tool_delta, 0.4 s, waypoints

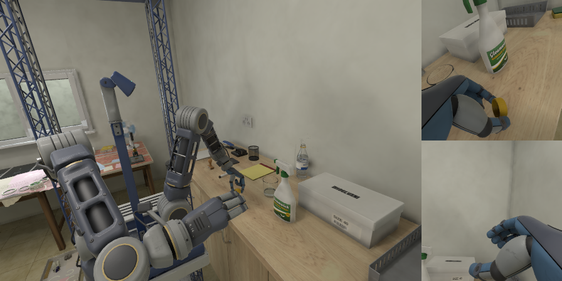R 10 264 366, 49 41 77, 76 -63 -15, 47, tips 13 10 105, 18 69 105, 3 69 105, -10 70 102. L 82 533 850, -12 87 -48, -99 -10 5, 15, tips 12 -20 104, 12 -59 106, 5 -37 55, -9 -35 50. Camera 1540, -3 30 95, 100 9 0

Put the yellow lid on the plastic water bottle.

R469499595520507453499t500500500i500500500m500500500r500500500 L588460536496550507485t501494499i501507499m500500500r500500500
